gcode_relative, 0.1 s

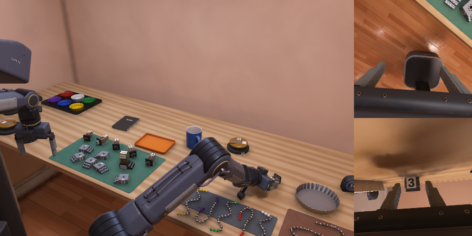R 504 -754 28, 52 -70 -50, 80 60 0, 49. L 453 165 193, 0 0 -100, 0 -100 0, 110. Base. Camera -512 -384 845, 89 2 -46, 2 -100 0

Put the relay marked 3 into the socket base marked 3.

T1 G91 G1 X1.7 Y-1.3 Z-3.7
